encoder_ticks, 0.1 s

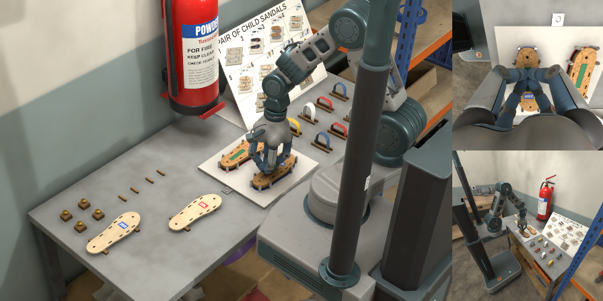R joints 101 -107 23 126 -7 30 55, 341 -94 67, 1 10 -99, 71 -70 -7, 7, tips 0 -12 158, 13 0 158, 0 14 159, -12 0 159. Torso joints 592. Base. Camera -504 1022 1263, 52 -58 -63, -74 -67 0
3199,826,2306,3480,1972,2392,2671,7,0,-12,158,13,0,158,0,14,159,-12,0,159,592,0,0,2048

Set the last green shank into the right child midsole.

3199,827,2310,3482,1973,2388,2667,0,0,-5,154,3,0,153,0,2,153,0,0,153,592,0,0,2048
